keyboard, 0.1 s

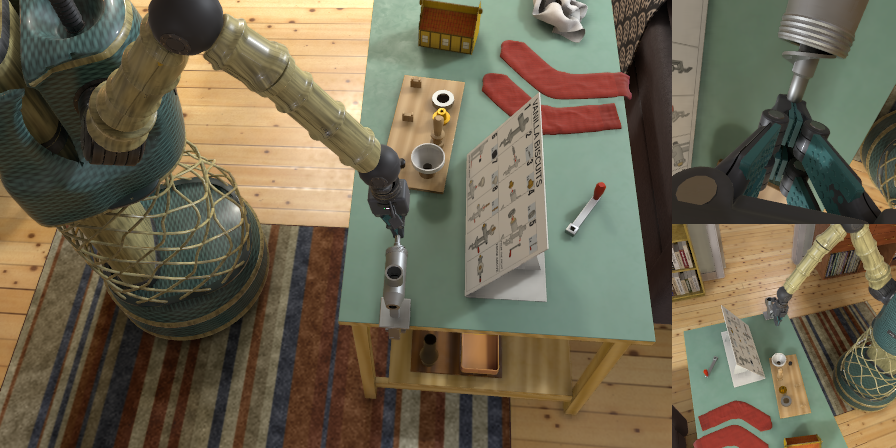R 19 1362 791, 15 99 -3, -98 16 10, 0. Base. Camera 1489, -8 86 51, 100 9 0

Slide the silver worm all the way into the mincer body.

> a1 s3
